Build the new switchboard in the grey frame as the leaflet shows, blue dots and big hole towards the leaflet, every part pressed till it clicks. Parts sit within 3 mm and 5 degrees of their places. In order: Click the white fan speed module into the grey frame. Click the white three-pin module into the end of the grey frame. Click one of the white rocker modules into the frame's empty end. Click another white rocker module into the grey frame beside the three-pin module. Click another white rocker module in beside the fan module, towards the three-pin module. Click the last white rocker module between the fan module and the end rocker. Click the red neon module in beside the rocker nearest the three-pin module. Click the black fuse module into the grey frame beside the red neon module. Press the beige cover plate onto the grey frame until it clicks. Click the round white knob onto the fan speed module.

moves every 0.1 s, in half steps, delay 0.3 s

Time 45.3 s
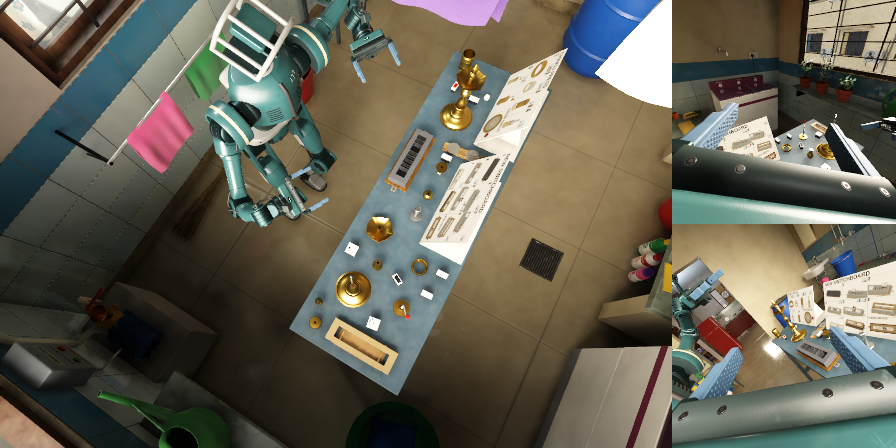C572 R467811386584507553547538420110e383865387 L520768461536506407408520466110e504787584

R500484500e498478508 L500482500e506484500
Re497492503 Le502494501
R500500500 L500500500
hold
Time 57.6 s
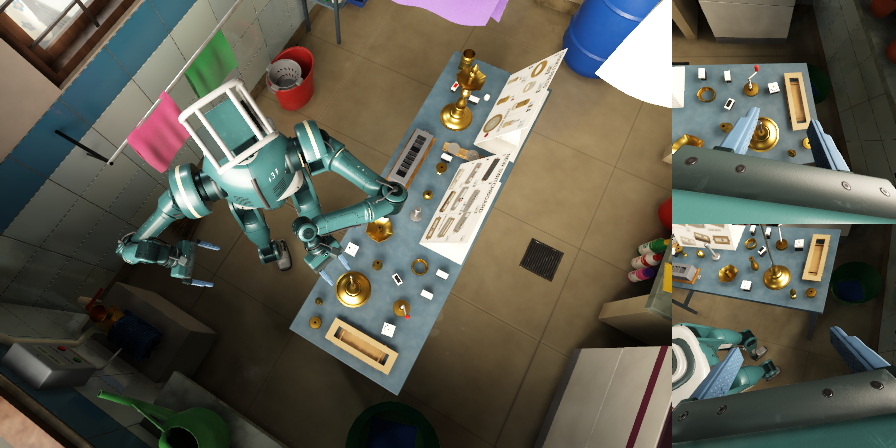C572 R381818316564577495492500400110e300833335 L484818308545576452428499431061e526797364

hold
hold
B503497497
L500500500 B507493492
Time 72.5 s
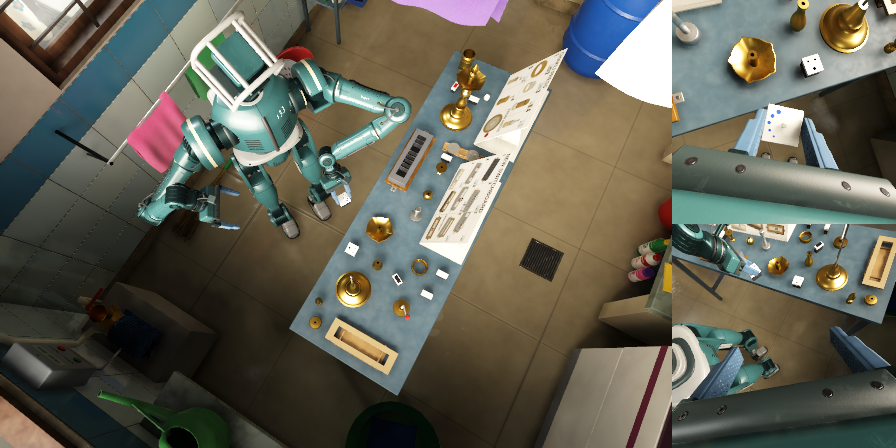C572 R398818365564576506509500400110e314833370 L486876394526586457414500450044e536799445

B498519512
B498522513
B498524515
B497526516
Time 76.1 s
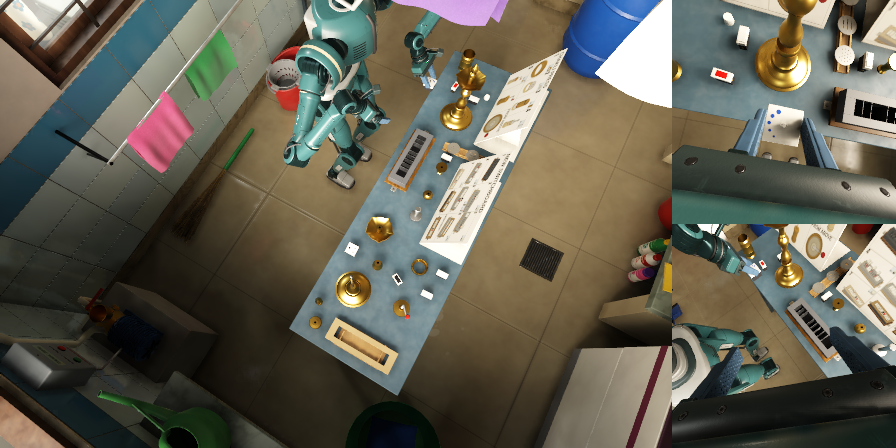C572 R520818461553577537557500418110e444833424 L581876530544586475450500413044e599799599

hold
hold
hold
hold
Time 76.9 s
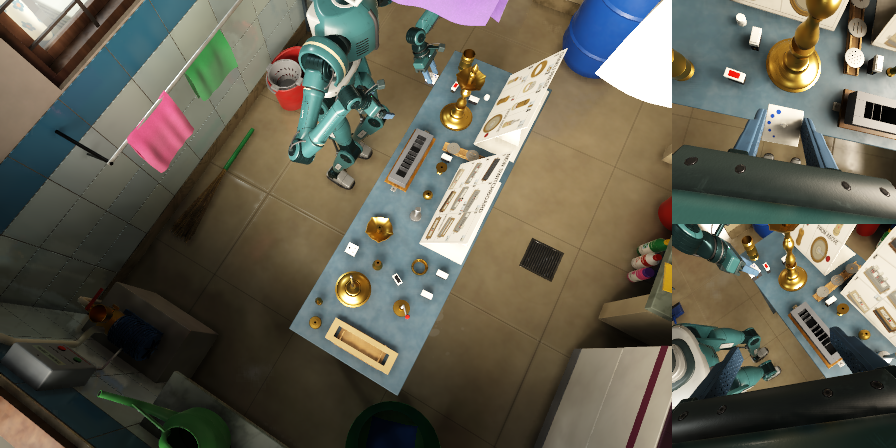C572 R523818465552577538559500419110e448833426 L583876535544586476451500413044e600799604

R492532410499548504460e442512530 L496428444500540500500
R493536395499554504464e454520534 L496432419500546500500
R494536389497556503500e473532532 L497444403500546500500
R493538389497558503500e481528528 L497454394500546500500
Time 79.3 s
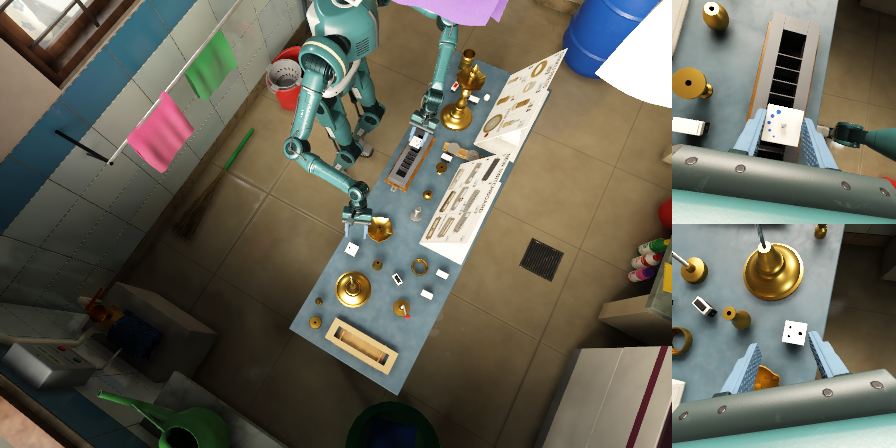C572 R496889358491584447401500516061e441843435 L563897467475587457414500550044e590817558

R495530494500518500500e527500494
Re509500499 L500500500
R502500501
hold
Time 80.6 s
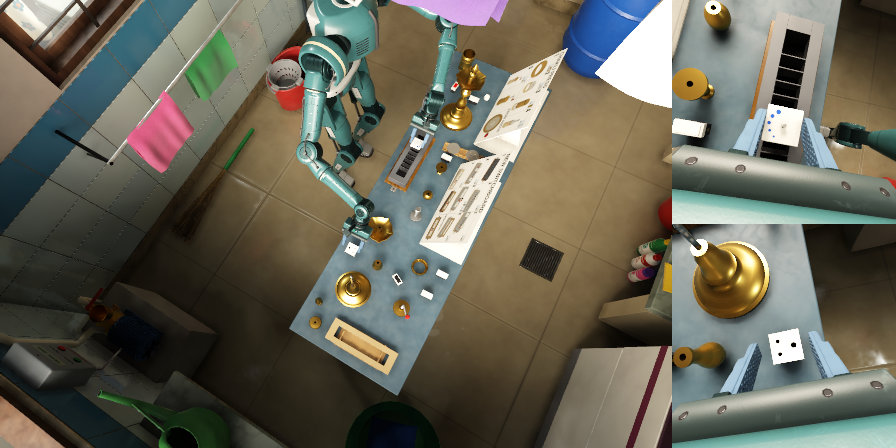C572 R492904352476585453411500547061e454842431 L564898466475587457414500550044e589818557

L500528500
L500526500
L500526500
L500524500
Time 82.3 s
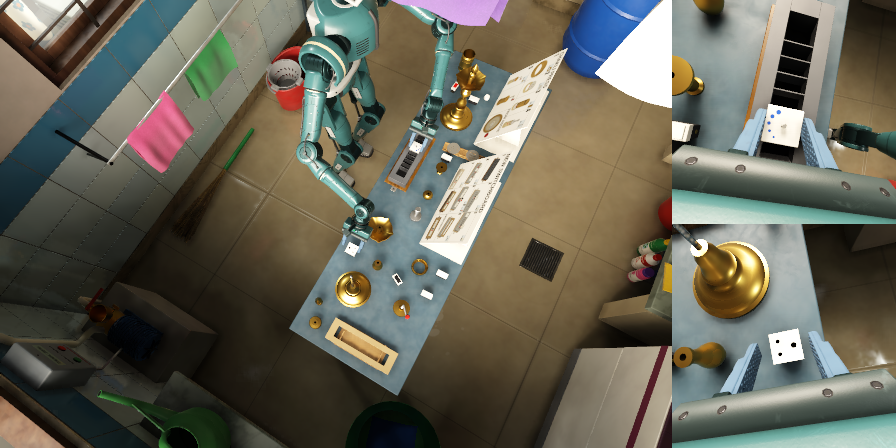C572 R492904352476585453411500547061e453842431 L564907466475587457414500550044e586825556

R499530497e510496495
R500526500e508498496
R500516500e505498497 Le501490496
R500508500e503498499
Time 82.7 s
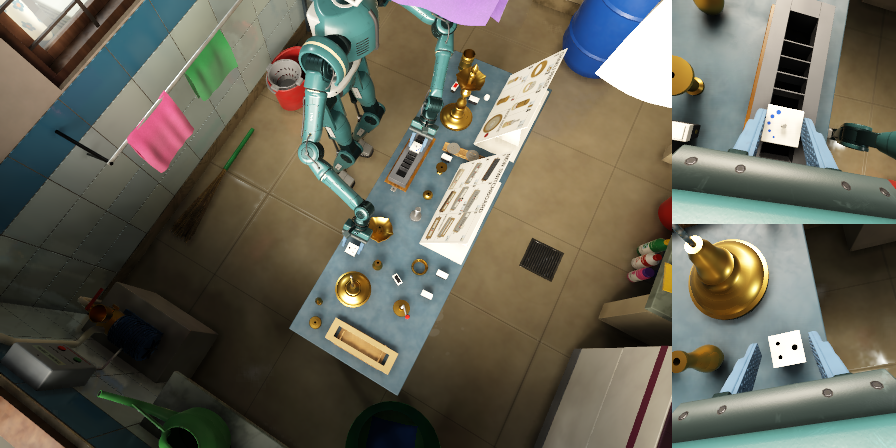C572 R492908351475585454412500547061e455842430 L564907466475587457414500550044e586825556

hold
hold
R500500500500500500479 L500498500500500500512
hold
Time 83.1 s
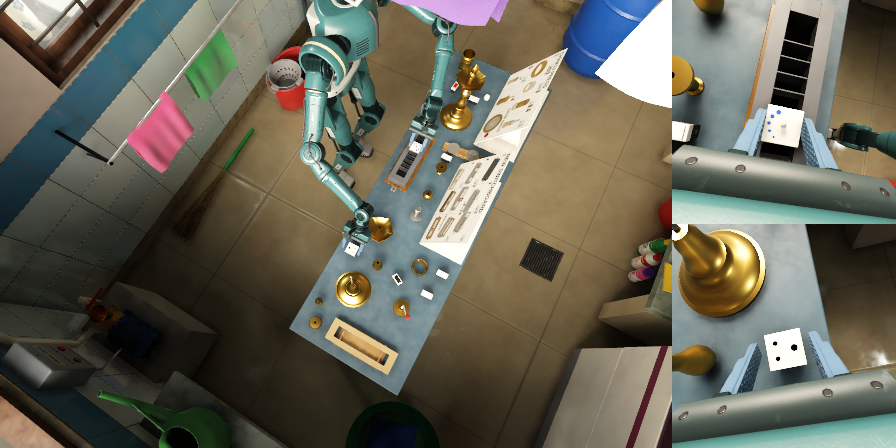C572 R492912351475585454412500547061e457841429 L564907466475587457414500550044e586824556

hold
hold
hold
hold
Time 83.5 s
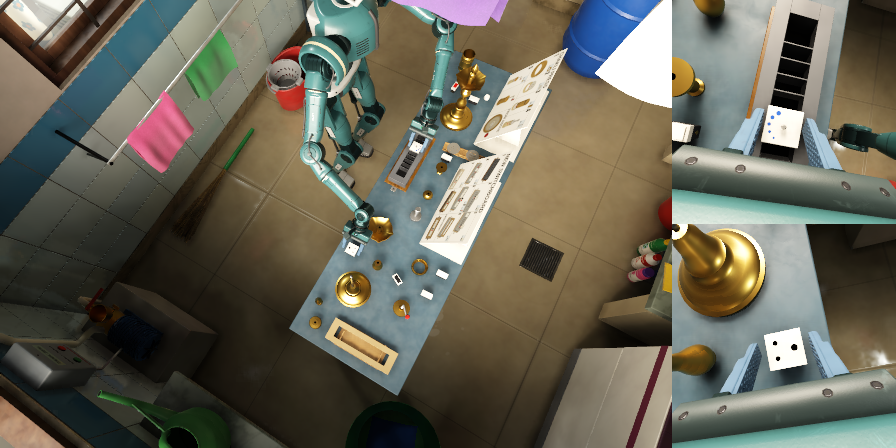C572 R492912351475585454412500547061e457841429 L564907466475586456414500550054e586824556

hold
hold
R500494500 L500496500
R500470500500500500494e483476488 L500478500
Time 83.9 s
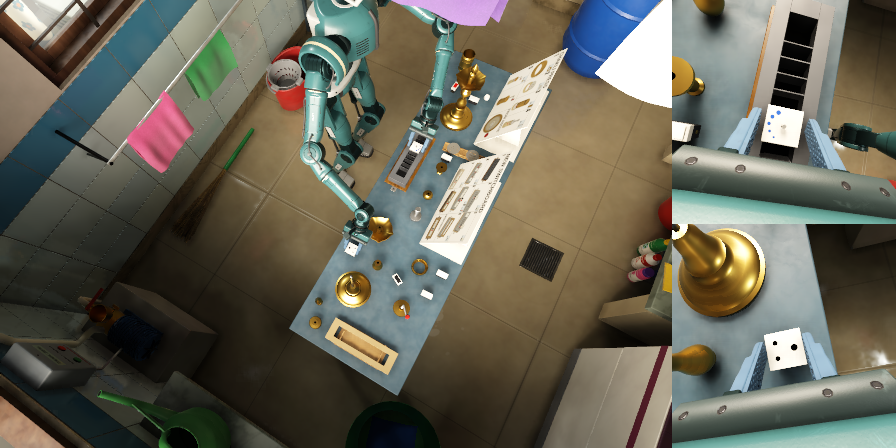C572 R492912351475585454412500547044e457841429 L564907466475587457414500550056e586824556

R500448500e474464483 L500462500
R500462500e484476491 L500472500
hold
hold
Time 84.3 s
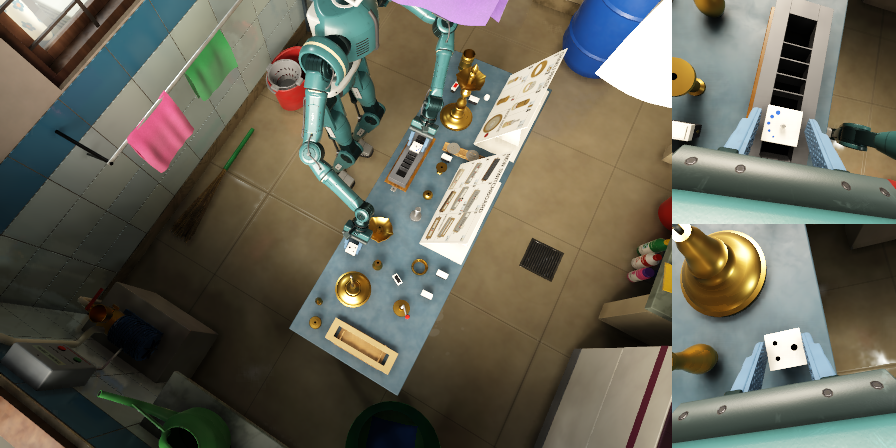C572 R492907351475585453412500547044e454837427 L564903466475587457414500550056e588820556

R500500500
hold
hold
hold
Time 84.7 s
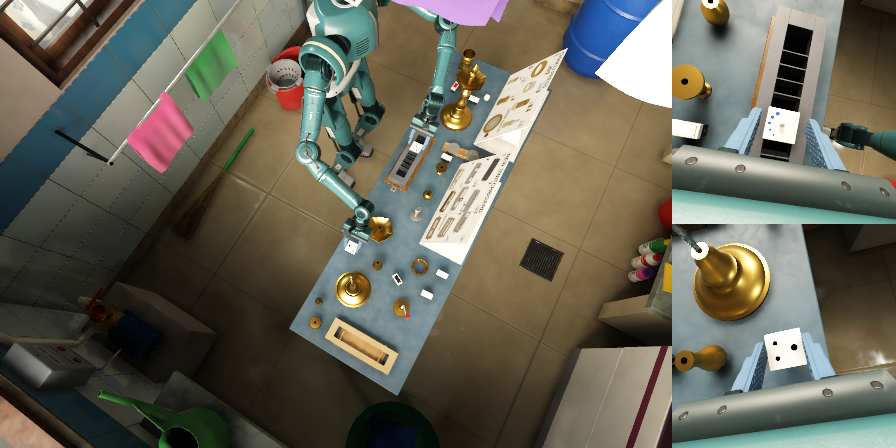C572 R492905351475585454412500547044e453836427 L564901466475587457414500550056e588820556

R515488507500484500500 L492466506500500500505
R533474516500466500500 L484428510
R545464524500454500500 L479402512
R550462528500448500500 L472390515
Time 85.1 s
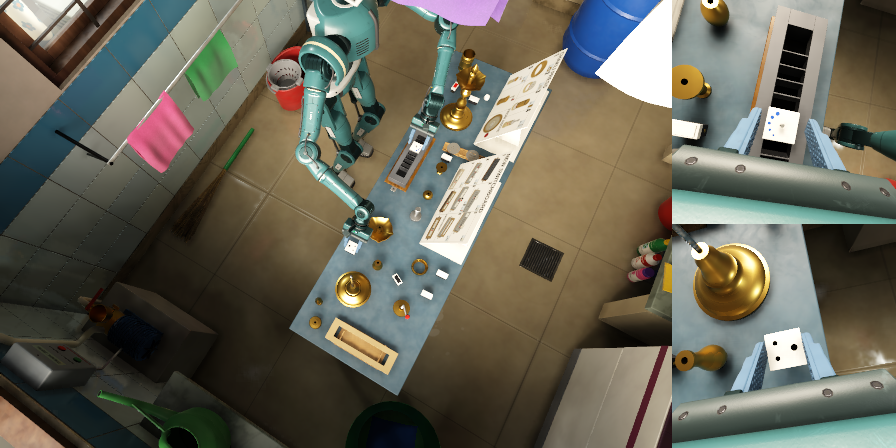C572 R492904352476585453411500546044e453836427 L563901466475587457414500550056e588820556

R551460531501446498500 L472386515
R553460531501444498500 L474386515
R553460531500444500500 L474384515
R553460533502446501500 L472386515e501428517
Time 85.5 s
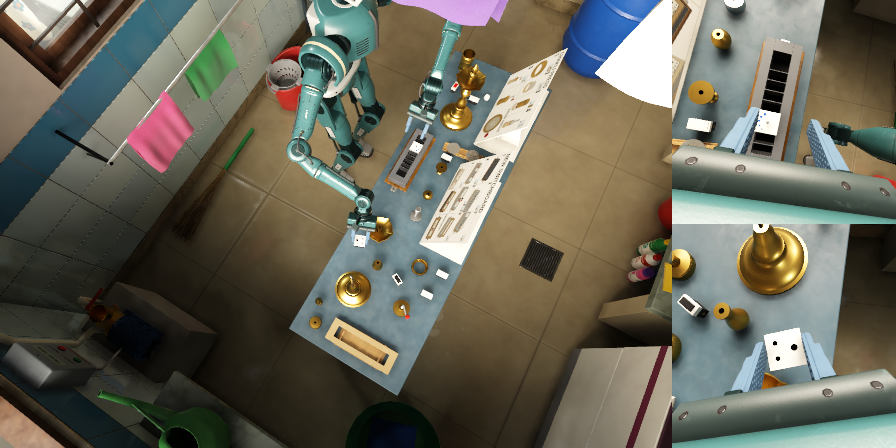C572 R503895358497585447400500506044e443828426 L558875470476587456413501550061e593801560

R554460536502446501500 L474386515e497426518
R554460536500444500500 L478386518
R551466539501446498500 L492392531
R551470545501446498500 L511400545
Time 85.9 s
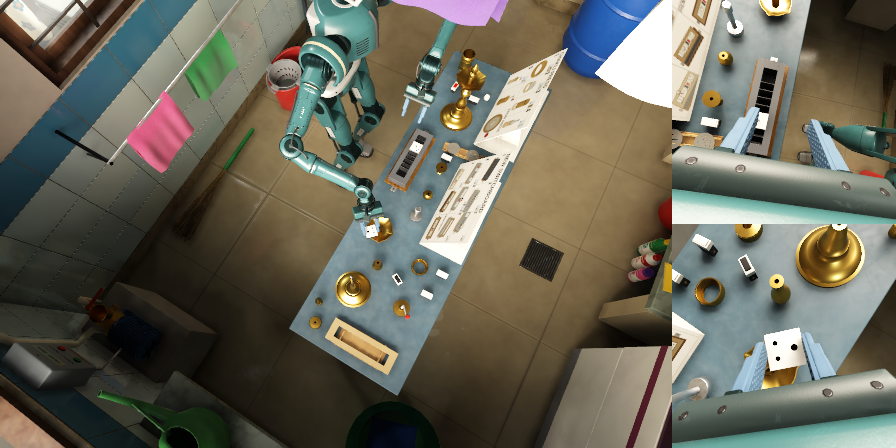C572 R515886366518585451407499464044e439819424 L552849473476587456413501550061e594785565

R551476551500444500500 L540420561
R547482557500444500500 L565450573
R544490560500444500500 L582476580
R541498563500444500500 L588492580500498500500
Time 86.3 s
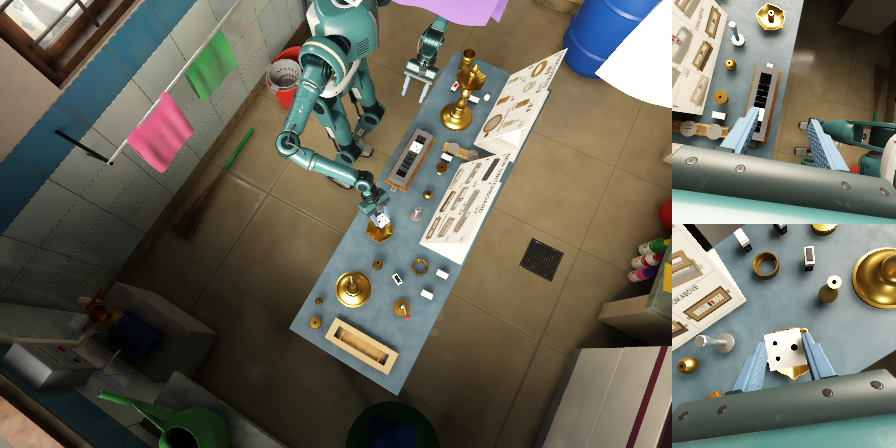C572 R525880375535585461426500433044e438815423 L553829481476587456413501550061e594776572

R538506568502444501500 L590500580e505520598
R532514566502446501500 L591502578
R527520567500444500500 L593502579
R523522568500444500500 L591502578
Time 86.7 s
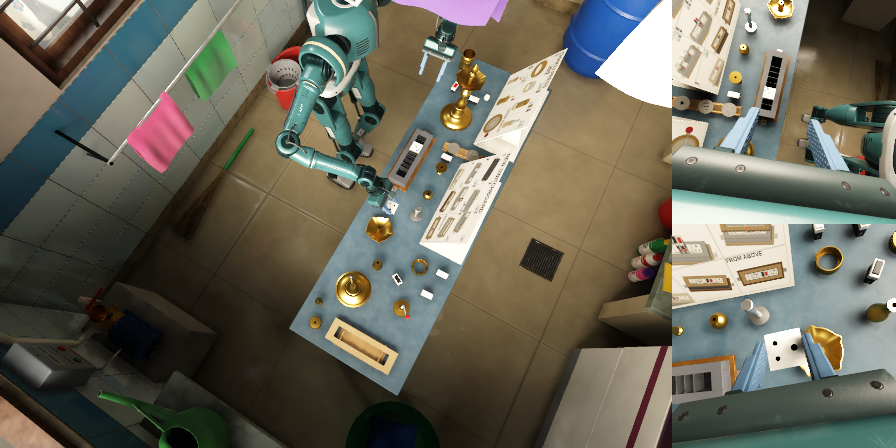C572 R535879390549585481465500406044e438815423 L573824500476586456413501549061e598779599

R520524569500444500500 L591502578
R520526569500444500500 L590504580e485518562
R519526567502446501500 L590508576e484512552
R517526566502446501500 L589518571503498499500
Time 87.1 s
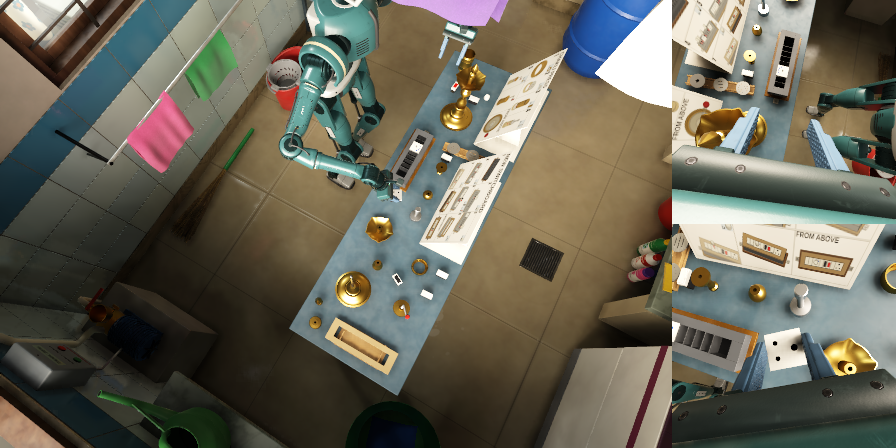C572 R540883404552585501502500400044e440819424 L590824516476586456413501549061e597783613

R517526568500444500500 L585540562
R517526568500444500500 L579564550500498500500
R517524566500446500500 L563588528
R516524564500446500500 L550606509
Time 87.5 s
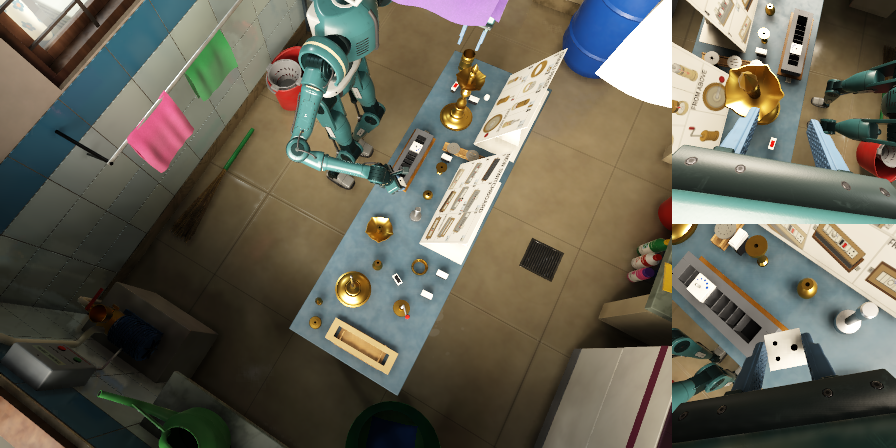C572 R544889421546585525548500412044e447829425 L612829534476587456413500549061e593789626

R514522557500452500500 L536614492
R509518545500462500500 L529614486e514532469
R505512531500472500500 L526616485501498498500
R503508518500484500500 L526614485
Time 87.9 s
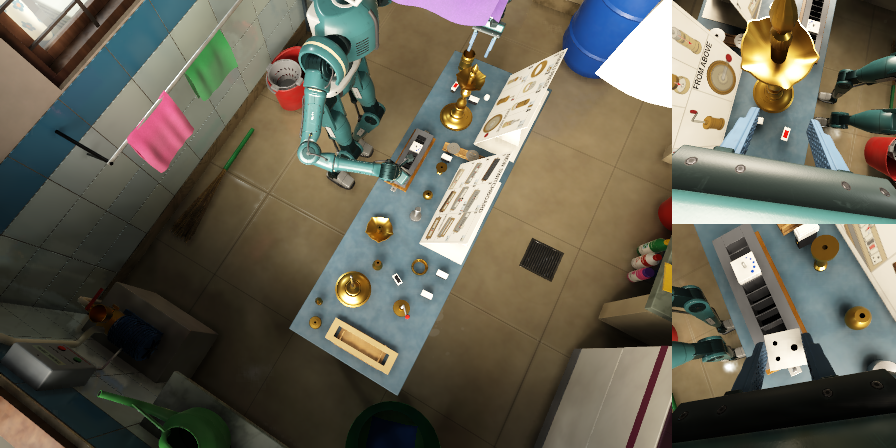C572 R547894433534585540576500435044e454835426 L623847538475586456413500548061e594795625

R501504509 L526616485
L526614485
L526614485
L526610485
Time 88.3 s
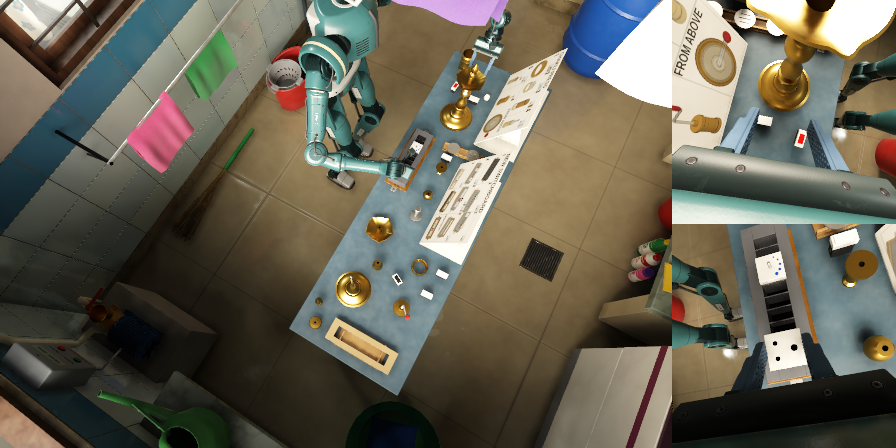C572 R549897439526585545586500450044e460839427 L629873535476586456412500548061e597805618

L521592488
L514566490
L508536494
L503512497
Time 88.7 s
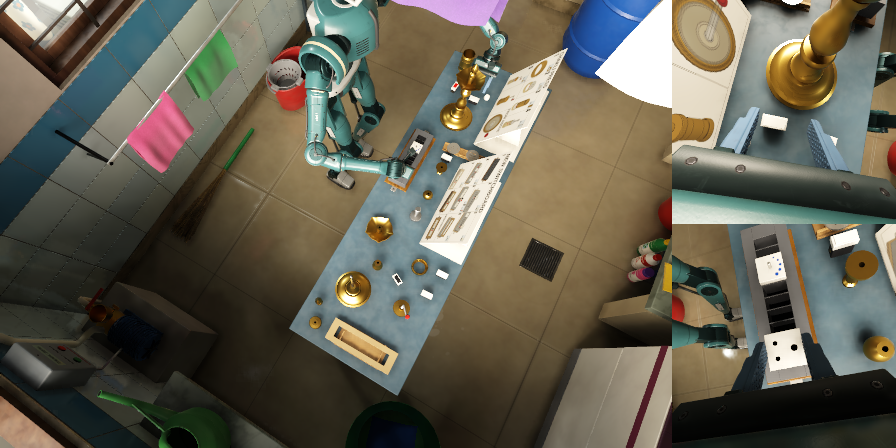C572 R549896439527585545586500449044e460839427 L634900532476586456412500548061e597821602

hold
hold
hold
hold
L502498501
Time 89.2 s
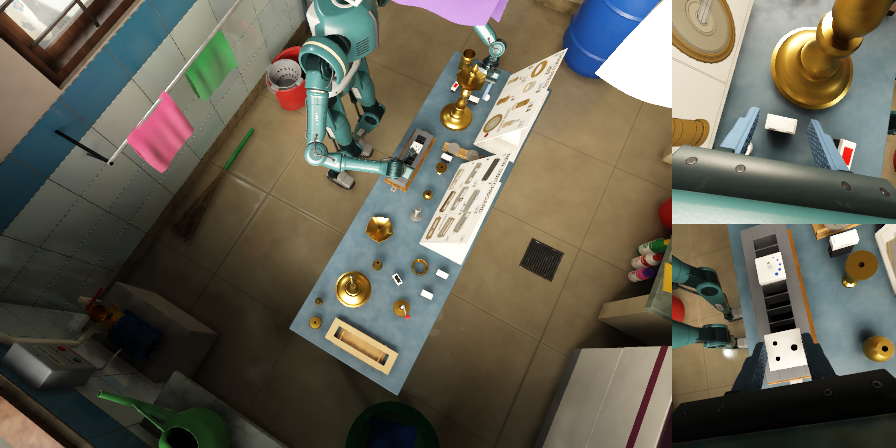C572 R549896439527585545586500449044e460839427 L635905531476586456412500548061e596824599

hold
L501498498
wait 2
R501502503500498500500
R501506504
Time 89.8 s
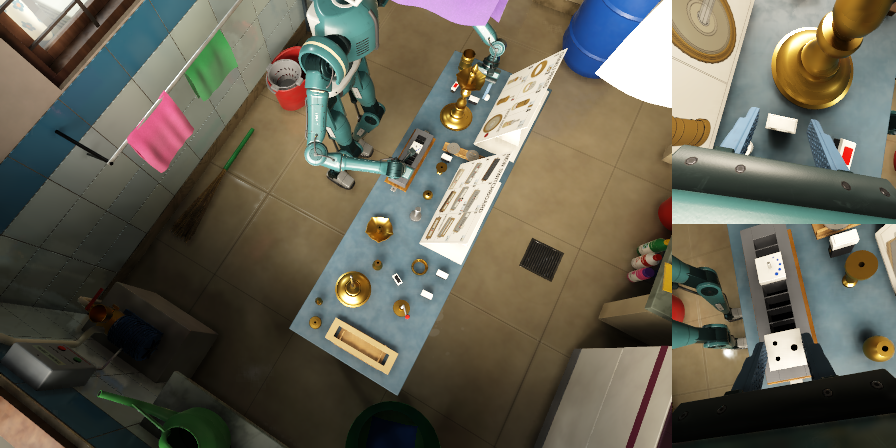C572 R549896439527585545586500449044e460839427 L636904531476586456412500548061e596824599

R501510504
R499514502
R500518500
R500522500
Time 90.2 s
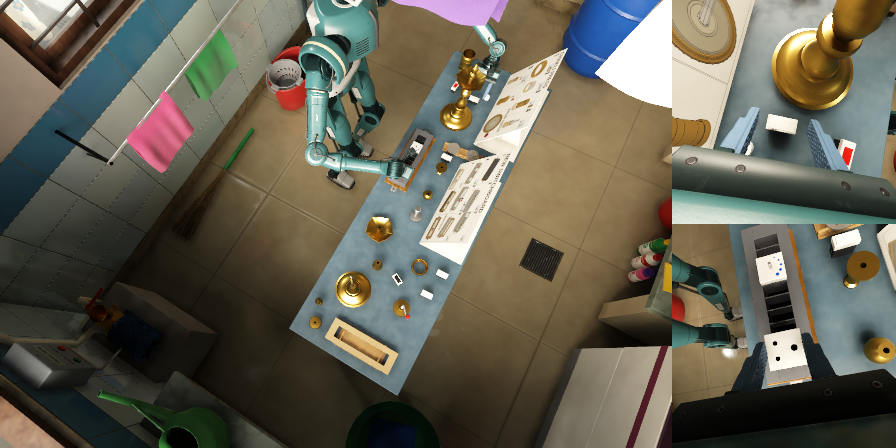C572 R549897440526585545587500450044e461840428 L636904531476586456412500548061e596824599

R499526502
R498528499
R500530500
R500528500
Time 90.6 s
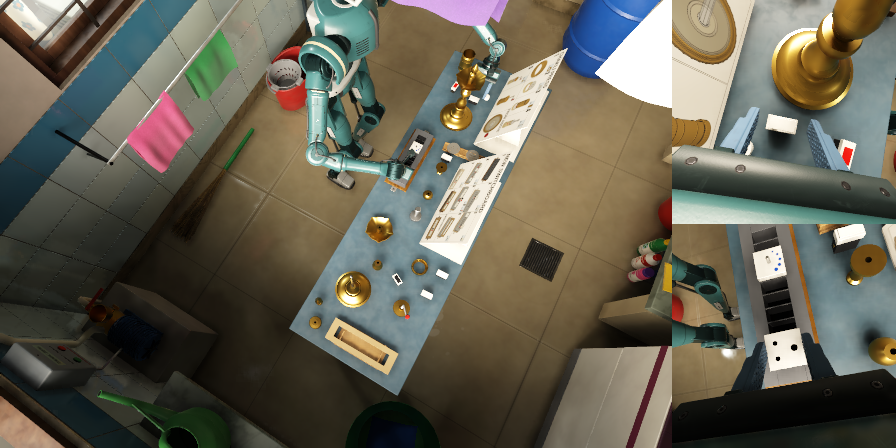C572 R549901440526585545587500450044e461841428 L636904531476586456412500548061e596824598

R500522500
R500524500
R500526500
R500522500
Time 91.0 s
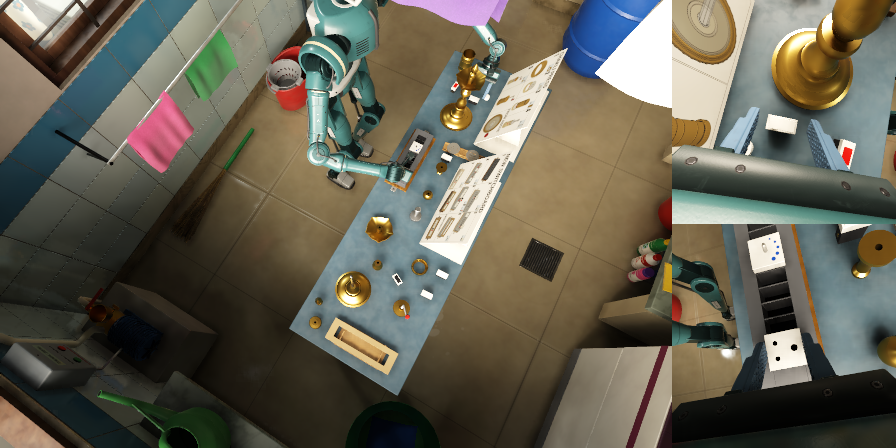C572 R549906440527585546587499450044e462843430 L635904531477586456412501548061e596824598

R500510500
R500500500
R500498500
hold
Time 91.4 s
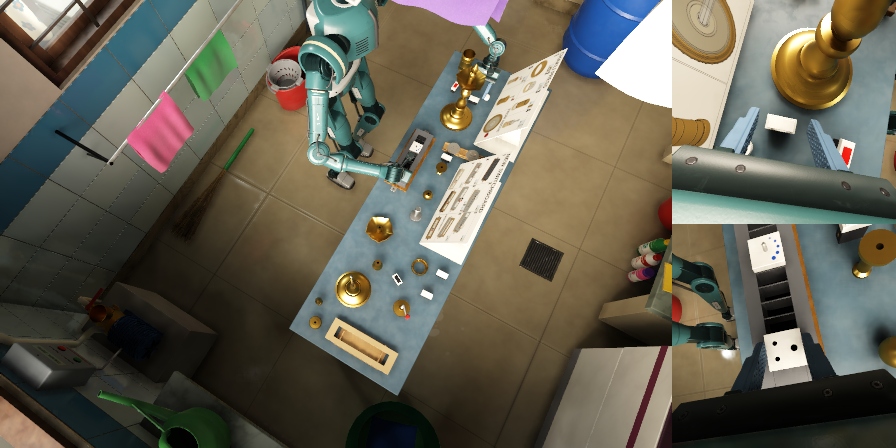C572 R549906440527585546587500450044e462843430 L635904531477586455412501548061e596824598

hold
hold
L497524501
L497546501
L498542499
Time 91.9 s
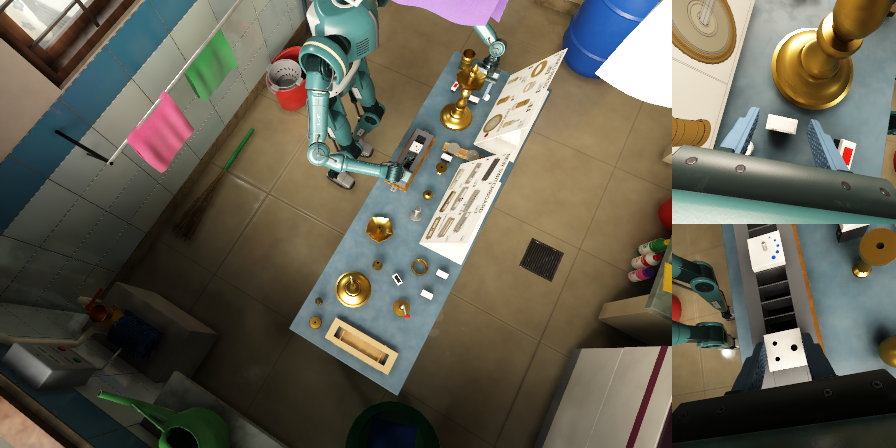C572 R549906440526585546587500450044e462843430 L636904531476586456412500548061e597824599

L500526500
hold
L500502500
R500498500500500500512 L500500500501500498479
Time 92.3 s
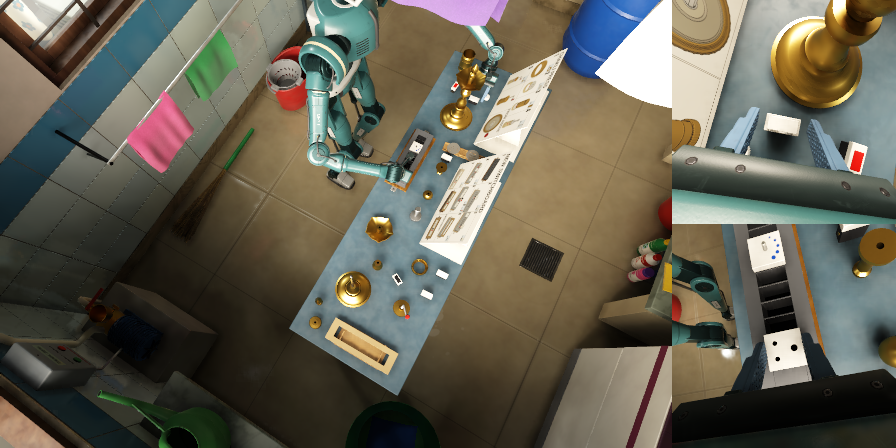C572 R549906440526585546587500450044e462843430 L635912531476586456412500548061e595829594

hold
L500500500500500500500
hold
R498498499 L500496500
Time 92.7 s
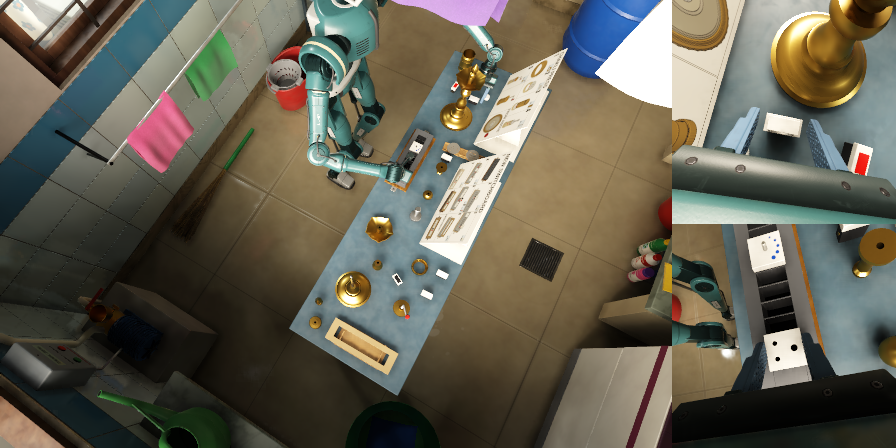C572 R549906440527585546587500450050e462843430 L635913531477587456412501548051e595829594

R500480500 L500472500
R500464500 L500448500500500500494
R500472500 L499462502
hold
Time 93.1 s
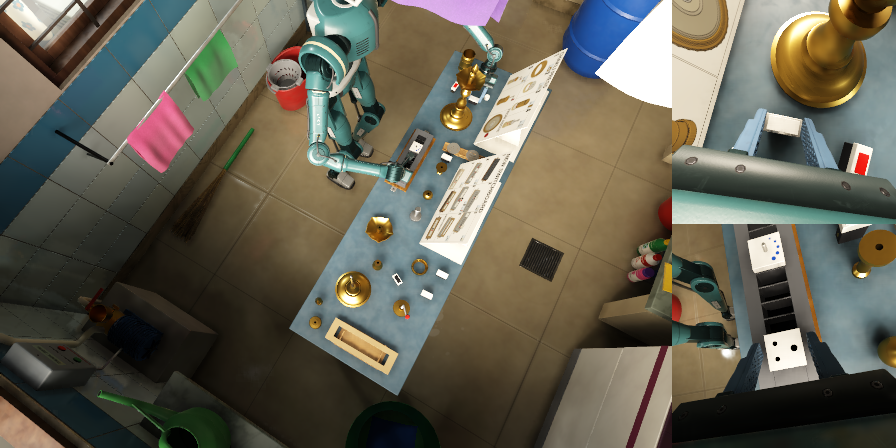C572 R549906440526585546587500450056e462843429 L635912531477587456412501548044e595829594

L498500499
hold
hold
hold
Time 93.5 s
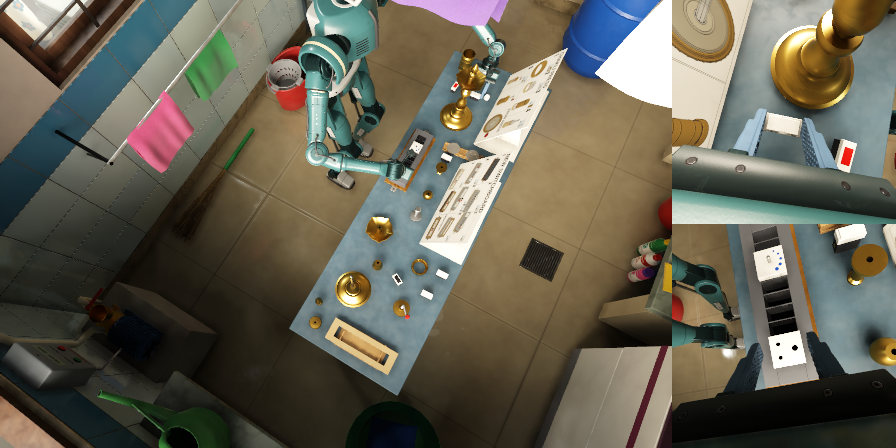C572 R549901440526585546587500450056e461841428 L635905531477587456412501548044e596825599

R500478500 L503466499500492500500e509472519
R500458500 L503430499500482500500
R500452500 L502404501500476500500
R500460500 L502394501499474502500
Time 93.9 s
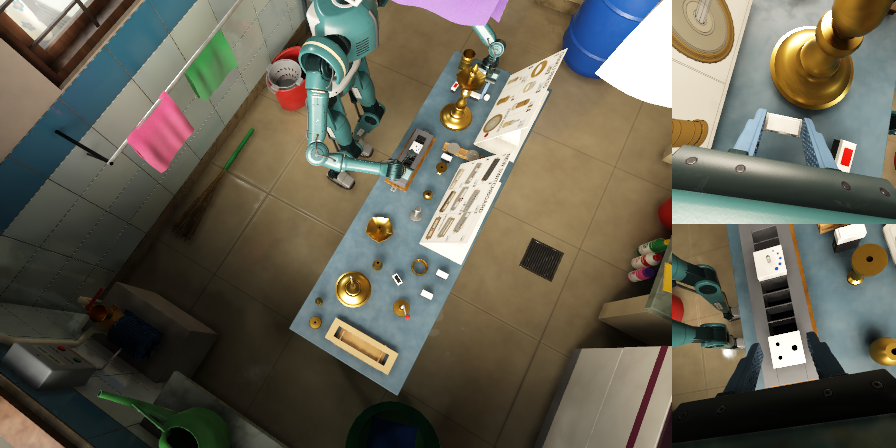C572 R549900440526585546587500450056e461841428 L635904531477587456412500547044e596825599

R500476500 L503386499499472502500
L501386498499472502500
L498386499499472502500
Re500500500 L494390500499472502500e491442535
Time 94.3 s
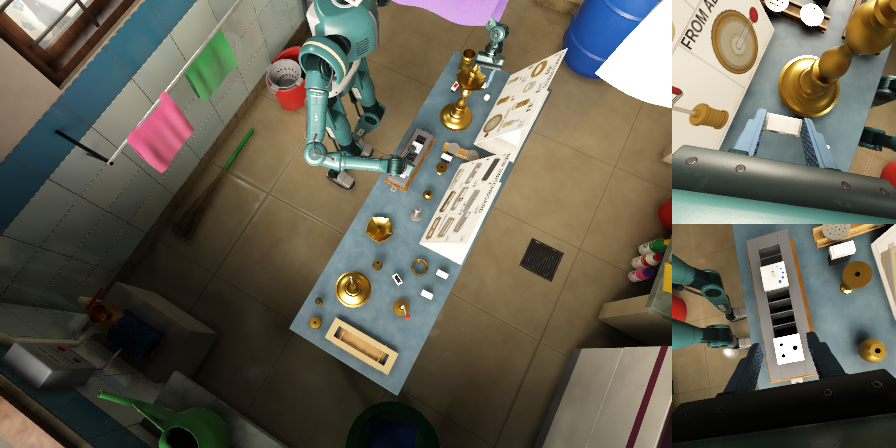C572 R549891440526585545587500450056e460837426 L636883531486587452405501530044e598812610

L485392500500472500500e487440534
L477392499500472500500
L468396501499474502500
L461396503499474502500
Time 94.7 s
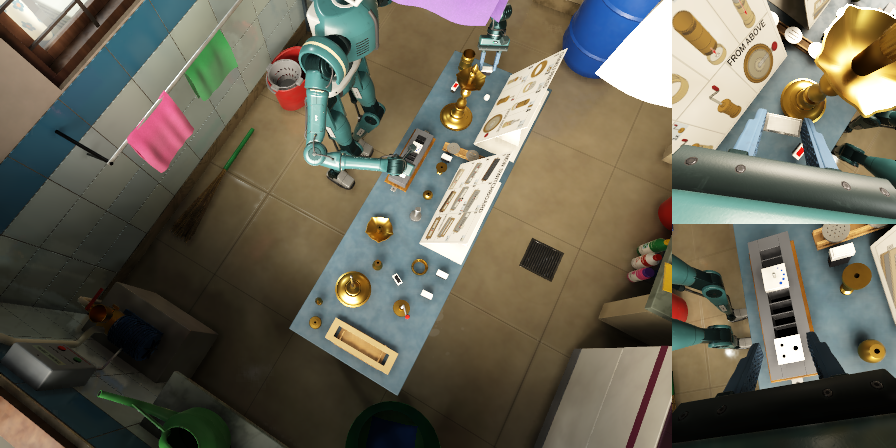C572 R549890440526585546587500450056e460837426 L635857531497586450400501508044e597799619

L455400503500472500500
L451402504500472500500
L444406504499472502500e483456516
L438416504499472502500e482454511
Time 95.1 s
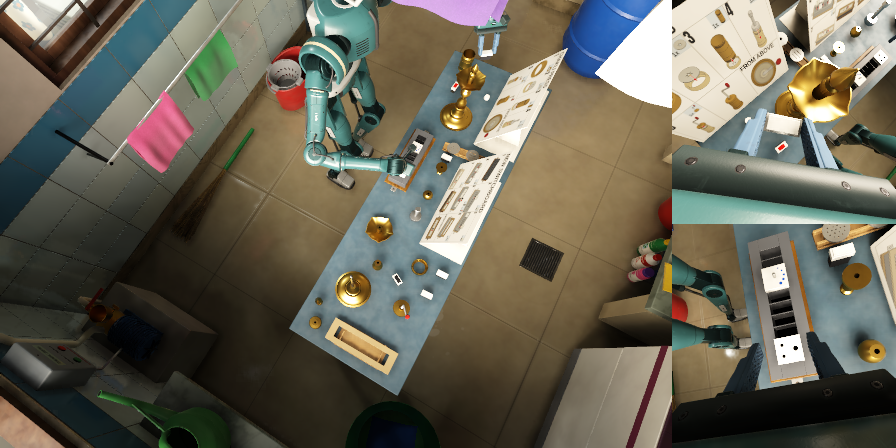C572 R549890440526585546587500450056e460837426 L627834531507586450401501487044e593788626

L423446505499472502500
L412486506501472503500
L420534507501472503500
L432574504499472502500
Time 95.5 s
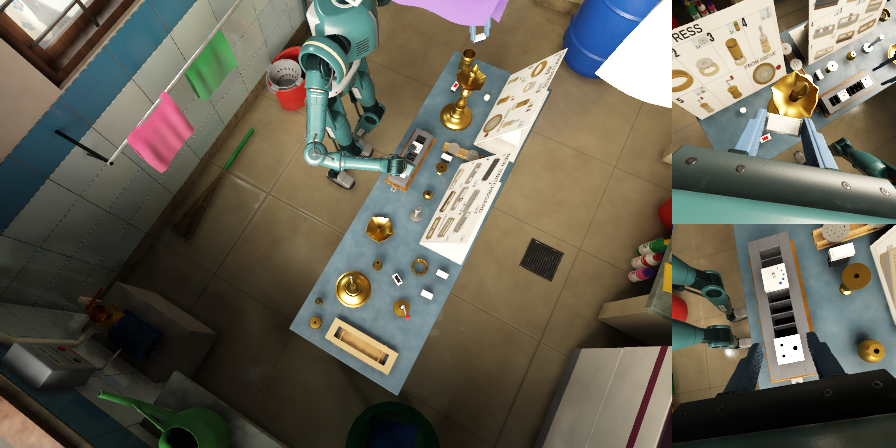C572 R549891440526585546587500450056e460837426 L612814532519586453407501463044e588777631

L440596504499472502500
L446598504499472502500
L453600504499472502500e523512461
L456604505500470500500
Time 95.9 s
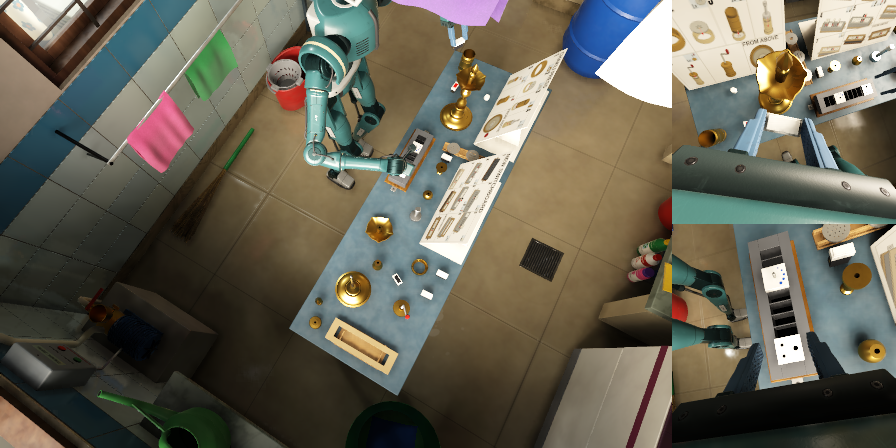C572 R549891440526585546587500450056e460837426 L597824533528586458416501446044e587777632

L465604506500470500500
L471606506499472502500
L480610504499472502500e529562434
L486606504500472500500e524564436
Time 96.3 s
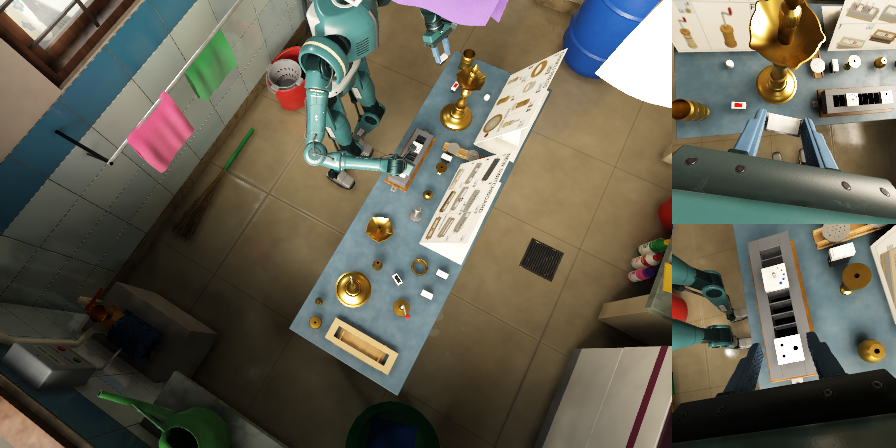C572 R549891440526585546587500450056e460837426 L586850534537586466432501427044e595783620

L493588502500476500500e514562448
Re498498499 L497566501500482500500e506548466
L501536503e501526484
Le499506496
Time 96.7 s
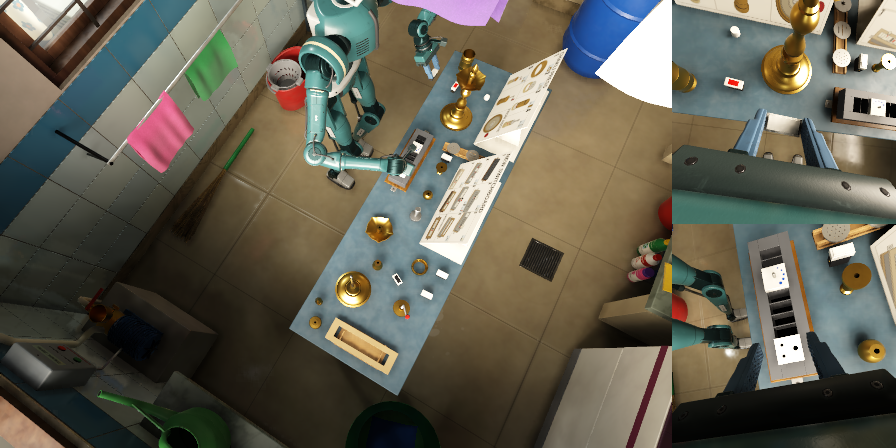C572 R549890440526585545587500450056e460837426 L583871535543586473446500416044e599794609

hold
hold
hold
B500498501
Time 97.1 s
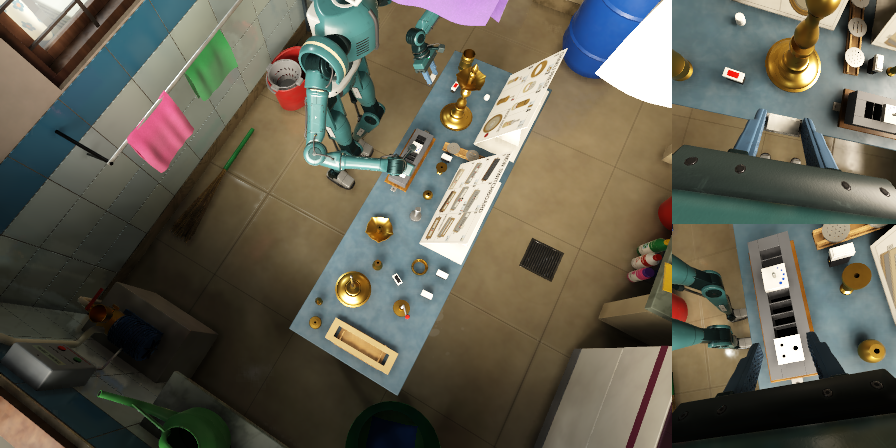C572 R549891440526585546587500450056e460836426 L583877535544586475451500413044e600801604

B499495504
B499492508
B498489510
B498486513
B497483516
